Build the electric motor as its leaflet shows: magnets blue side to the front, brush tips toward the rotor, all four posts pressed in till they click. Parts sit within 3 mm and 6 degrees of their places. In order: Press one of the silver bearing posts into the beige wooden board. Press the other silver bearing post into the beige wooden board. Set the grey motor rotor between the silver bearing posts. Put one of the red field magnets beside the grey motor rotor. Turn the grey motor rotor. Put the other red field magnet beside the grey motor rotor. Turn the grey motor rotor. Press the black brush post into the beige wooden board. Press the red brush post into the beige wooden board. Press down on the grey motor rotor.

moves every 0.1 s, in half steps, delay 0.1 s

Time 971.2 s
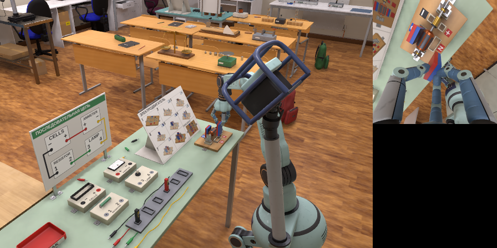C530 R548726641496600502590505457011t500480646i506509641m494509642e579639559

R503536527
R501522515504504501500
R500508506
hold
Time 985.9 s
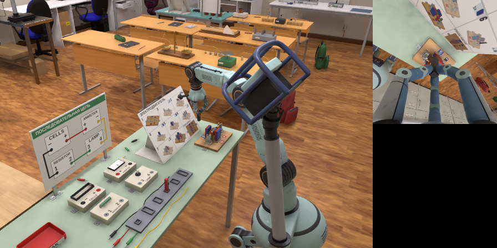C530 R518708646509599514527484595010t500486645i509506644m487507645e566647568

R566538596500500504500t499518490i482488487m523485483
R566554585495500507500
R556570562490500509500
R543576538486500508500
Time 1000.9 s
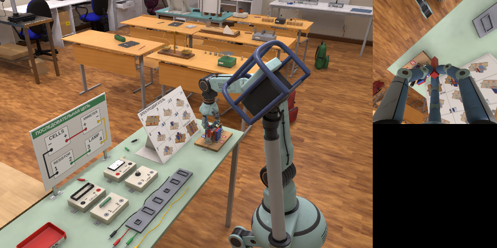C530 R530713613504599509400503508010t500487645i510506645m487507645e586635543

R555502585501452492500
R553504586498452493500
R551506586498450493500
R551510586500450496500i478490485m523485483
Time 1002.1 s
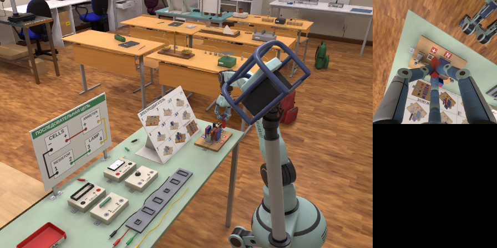C530 R553727658501600502453502412010t500487645i510506645m487507645e577645573

R488536519496472505500
R491526512497482503500
R495516507499488502500
R497506503
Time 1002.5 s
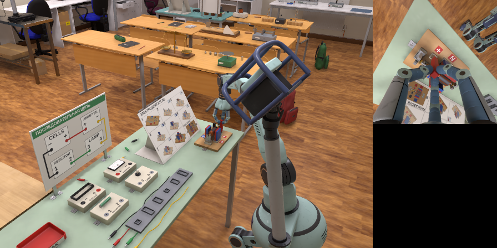C530 R551734662498600499471498404010t500487645i510506645m487507645e576650581

hold
R500500500500500500500
R500500500
hold
R498502499500498500500
R497506501502494501500
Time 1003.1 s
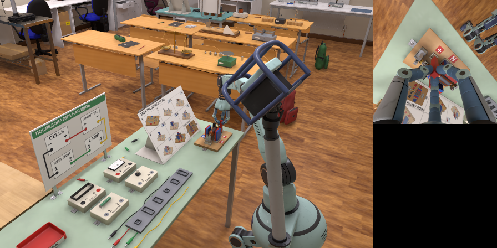C530 R551735662498600499473498404010t500487645i510506645m487507645e576650581

R499508502502494501500
R499510502502494501500
R500512500
R498512499
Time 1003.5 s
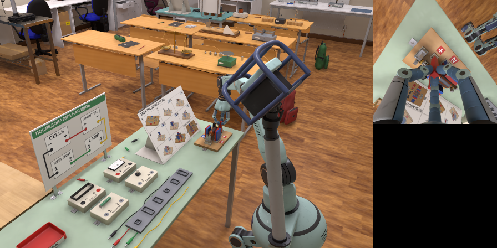C530 R550736662497600500477499403010t500487645i510506645m487507645e575650581

R500510500
R500510500
R500512500
R500512500t499516491i479489486m524486482
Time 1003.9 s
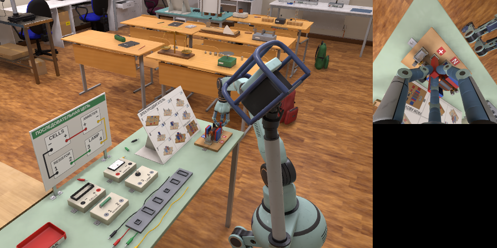C530 R550739662497600500477500403010t500487645i510506645m487507645e575651582

R500512500
R500512500
R500510500
R500510500
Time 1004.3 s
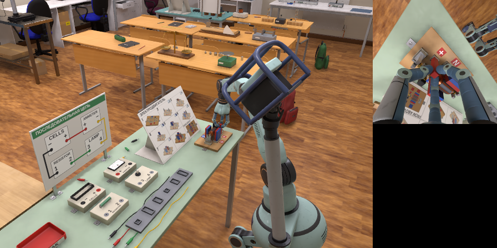C530 R550741662497600500477500403010t500487645i510506645m487507645e575651582

R500510500
R500514500
R500518500
R500522500
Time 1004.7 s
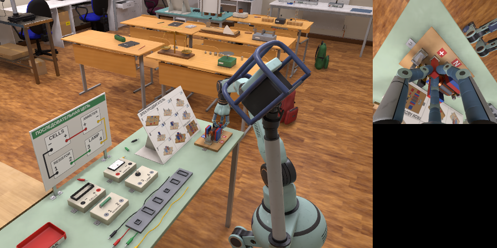C530 R550742662497600501477500403010t500487645i510506645m487507645e575651583

R500524500t500517490i479488484m522487485
R499500502500500500500
R499500502
hold
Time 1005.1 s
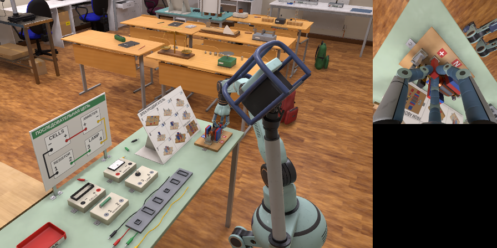C530 R550742662497600501477500403010t500487645i510506644m487508644e575651583

R500502500
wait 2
R500498500498500499500
R500494500
hold
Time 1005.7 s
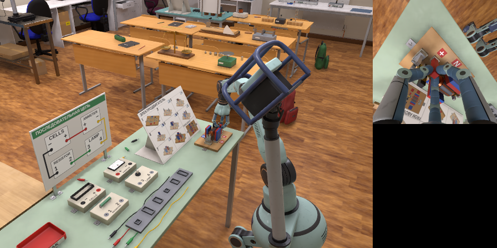C530 R550742662497600501477500403010t500487645i510506644m487508645e575651583

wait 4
R500500500
hold
hold
hold
Rt500510495i487492492m515492492
Rt500502499i498499499m503498499
Rt500498500i501501500m499501500
Rt500496500i503502500m497502500
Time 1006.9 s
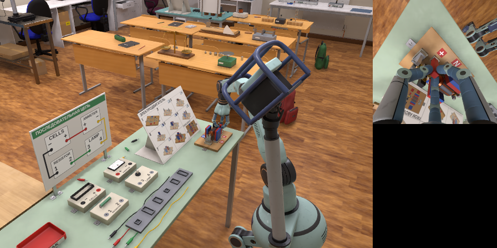C530 R550742662497600500477500403012t500486645i511506645m486508645e575651583

hold
Rm498501500
Rm498501500
hold
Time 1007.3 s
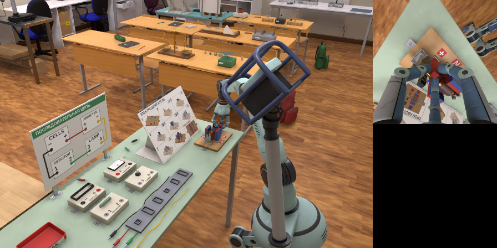C530 R550742662497600500477500403018t500483645i513508645m484509645e575651583

R500498500
R500496500m498501501
R500492500t500499500i502501500m499500501
R500492500t500497501i504502501m499500501
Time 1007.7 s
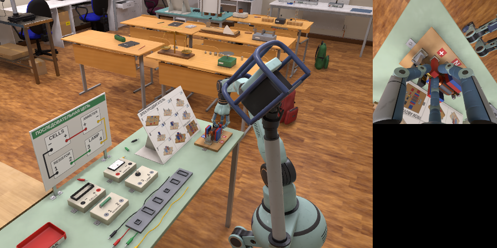C530 R550741662497600500477500403019t500483645i514508645m483510645e575651583

R500494500t500496501m499500501
Rt500497501i503502501
Rt500498501i502501501
Ri502501501
Rm499500500
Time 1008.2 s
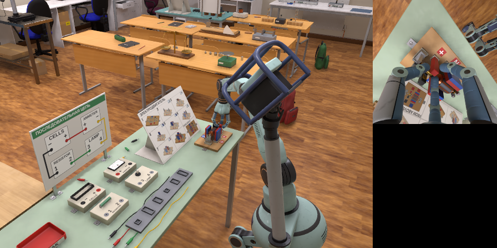C530 R550740662497600500477500403026t500478647i518510646m482511646e575651582

R500496500
R500490500
R501480498t500490500i508505500m492505500
R501466498t500484500i514508500m487508500
R505456493504500501500
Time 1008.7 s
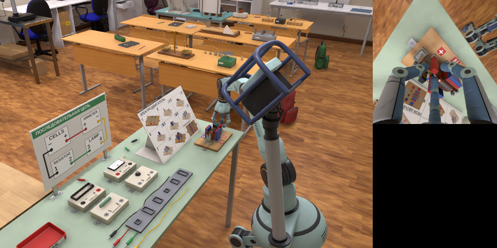C530 R550738662497600500477500403031t500476647i520512647m479511646e575651582

R508452484511498506500
R512452473516498508500
R518450464522500510500
R519452460524500511500
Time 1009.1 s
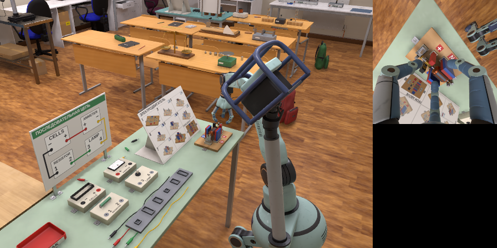C530 R552728659494600507478506403058t500463647i532519647m468518646e578645573

R519452456525500512500
R518454458525500512500
R517460461524500511500
R513466466521500508500
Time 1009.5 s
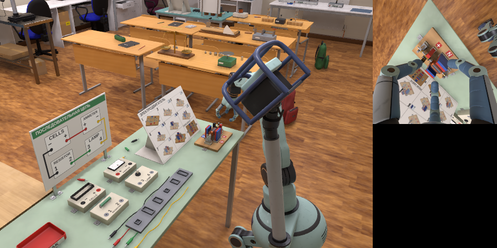C530 R556717651485595526477522405059t500462647i533519647m468518646e583637552

R511474472515502506500
R510480480511502504500
R507488488507500503500
R503492493504500501500
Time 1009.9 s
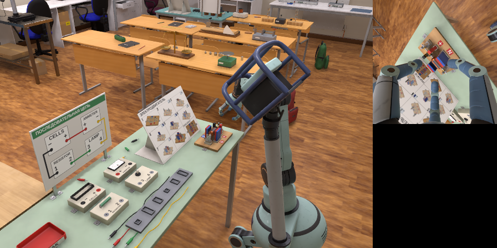C530 R558711645480590538475533409059t500462647i533519647m468518646e586634538

hold
hold
hold
hold
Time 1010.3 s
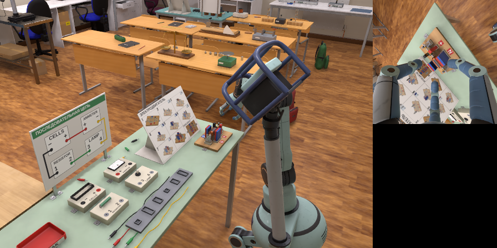C530 R559710644480590540474534410059t500462647i533519647m468518646e587634536

hold
hold
hold
hold
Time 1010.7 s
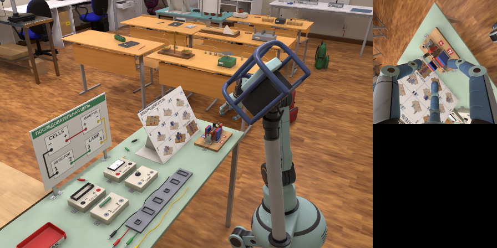C530 R559710644480590539474534410059t500462647i533519647m468518646e587634536

hold
hold
hold
hold
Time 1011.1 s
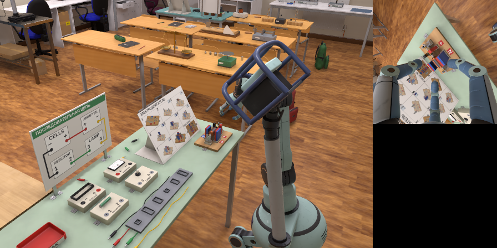C530 R559710644480590539474534410059t500462647i533519647m468518646e587634536

done
